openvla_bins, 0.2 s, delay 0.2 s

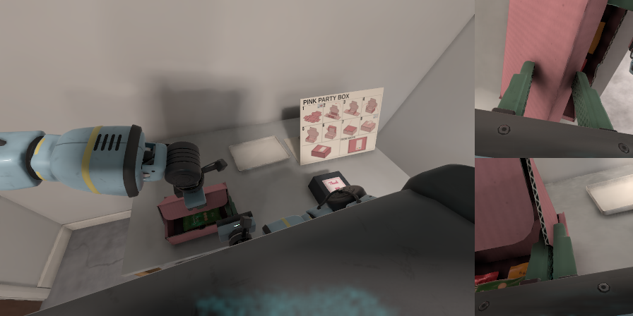R -32 147 586, -29 -63 72, 96 -22 20, 2. L -120 123 522, -5 53 84, 31 81 -49, 41. Base. Head -17 49. Camera 1416, 0 -66 -75

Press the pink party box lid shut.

140 144 111 128 128 128 55 128 129 128 130 128 130 79 128 128 128 128 128
